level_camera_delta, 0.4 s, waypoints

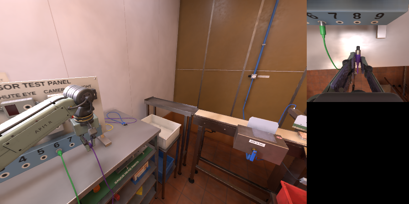R -293 341 382, -13 98 13, 66 -1 75, 13. Base. Head -22 19. Camera 1353, 0 33 94, 100 0 0

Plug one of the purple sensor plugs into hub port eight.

R481518514498498500487
